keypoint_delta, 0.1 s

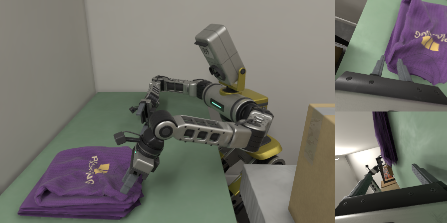R -128 489 1045, -19 22 -96, 4 98 22, 110. L -125 464 599, -52 86 -3, -5 0 100, 34. Base. Camera 1371, -1 38 92, 100 2 0

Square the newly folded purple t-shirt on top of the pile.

R500500500500500500499500500 L505478504493496500493496500 B500500500
